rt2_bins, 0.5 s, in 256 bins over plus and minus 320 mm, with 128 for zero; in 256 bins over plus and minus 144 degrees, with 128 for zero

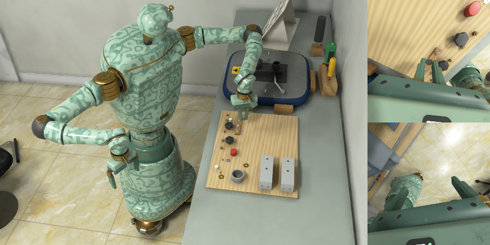R 359 -408 109, -1 0 -100, 0 -100 0, 110. L 489 188 97, 1 -1 -100, -61 -80 0, 17. Base. Camera 1353 -1007 1367, -55 52 -66, 72 69 -6

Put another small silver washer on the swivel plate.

0 128 128 128 128 128 128 0 122 186 135 128 128 128 218 128 128 128
